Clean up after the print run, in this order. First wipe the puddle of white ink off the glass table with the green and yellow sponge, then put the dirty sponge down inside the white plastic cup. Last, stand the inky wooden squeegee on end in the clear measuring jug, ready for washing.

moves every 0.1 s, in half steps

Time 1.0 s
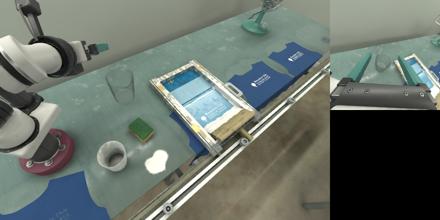C555 R452562350498550587598484511080

hold
R506508500497506503500
R513518501493514507500
R524534500489526512500
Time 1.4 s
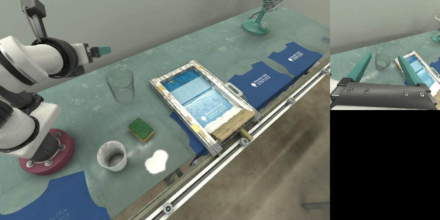C555 R454565350502552585599488505080

R535550499486538519500
R545564497483546522500
R547570496482552524500
R547570496484554524500
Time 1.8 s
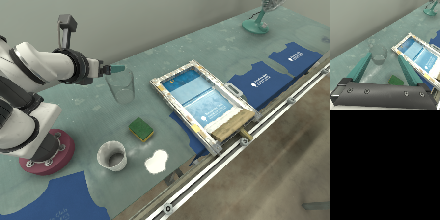C555 R463578349518563575597503474080

R545570495484556524500
R545570492486558522500
R543568490487560521500
R539566489490562520500
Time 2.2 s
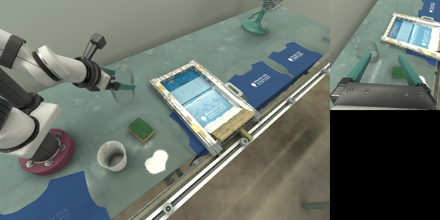C555 R472592348534573559577513438080

R538566488491562519500
R535568485491564516500
R530568484491568516500
R523566480491570516500
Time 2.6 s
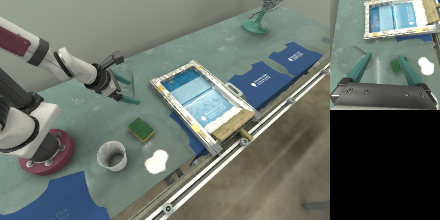C555 R478605345546581536540517410080

R517566478491570513500
R510564477489570512500
R503562476489572509500
R497560473488572508500
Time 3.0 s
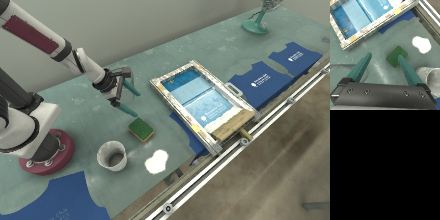C555 R480618341550587505491511401080

R494556473488570508500
R490554475488568505500
R487552478489566503500
R488542481490556502500
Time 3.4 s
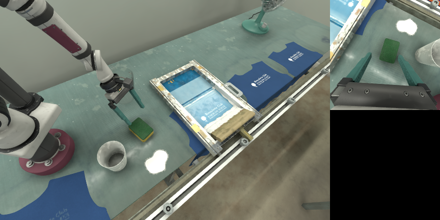C555 R478629336542588476446503416080

R489530488492540500500
R493518493494524500500
hold
hold
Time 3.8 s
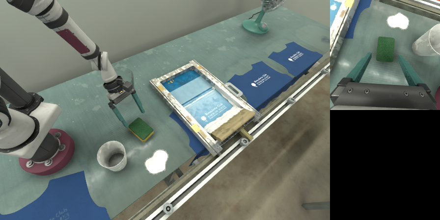C555 R477632334537587467434500425080

R501502499500500500500
R500514497500504500500
R500528494500508500500
R500546494500508500500
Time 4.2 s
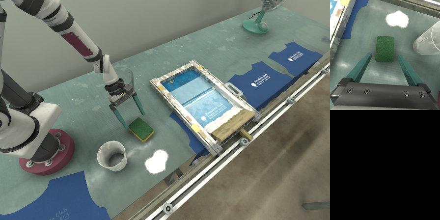C555 R477636334536587465431500427080

R500556494500506500500
R500550497
R501538499
R500520500
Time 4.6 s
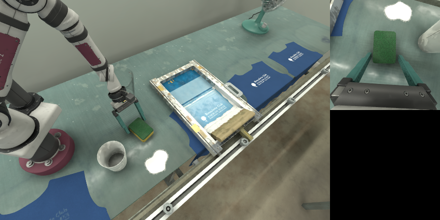C555 R477646333535587465430500429080

hold
hold
R500500500501500499462
hold
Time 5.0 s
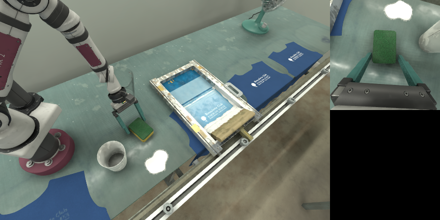C555 R477646333536586465430500429072

hold
hold
hold
hold
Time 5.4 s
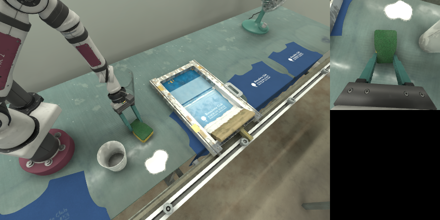C555 R477646333536587465430501429044

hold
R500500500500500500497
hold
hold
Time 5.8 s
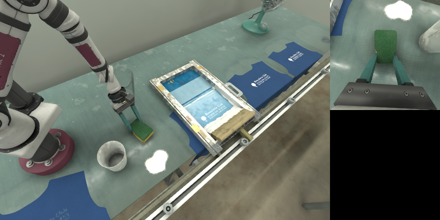C555 R477646333536587465430501429043

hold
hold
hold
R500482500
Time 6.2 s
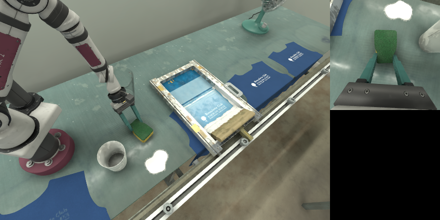C555 R477646333536587465430501429043

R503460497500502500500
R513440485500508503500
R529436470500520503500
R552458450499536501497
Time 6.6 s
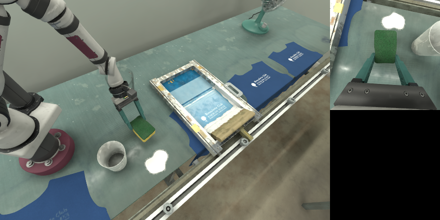C555 R481634329532587463424500436057

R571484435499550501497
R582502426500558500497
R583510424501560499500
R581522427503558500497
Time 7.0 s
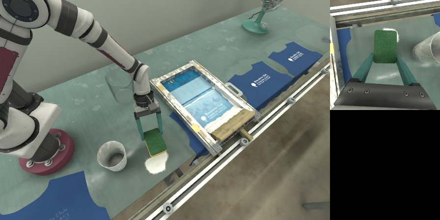C555 R497635314513588455404499471063

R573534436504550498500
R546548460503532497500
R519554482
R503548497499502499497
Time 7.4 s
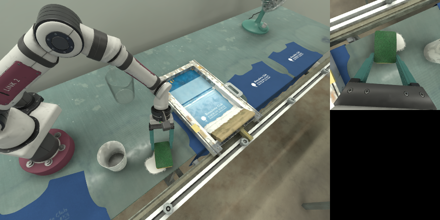C555 R505644308504589454401500490059

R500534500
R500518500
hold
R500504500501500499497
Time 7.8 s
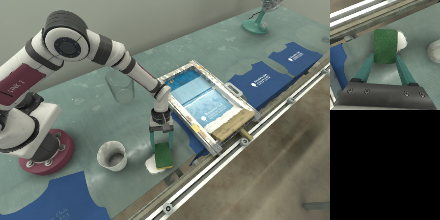C555 R505647308505589454401500489056

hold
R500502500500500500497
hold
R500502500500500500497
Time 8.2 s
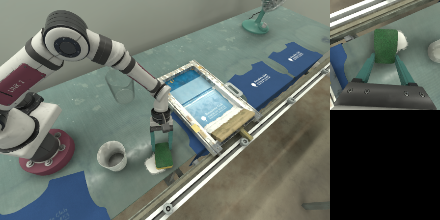C555 R505647308505589454401500489053

hold
R499504499500500500497
hold
R500502500500500500497
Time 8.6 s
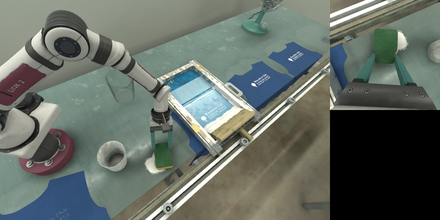C555 R505647308505589454401500489051

R500502500
hold
R499504499500500500497
hold
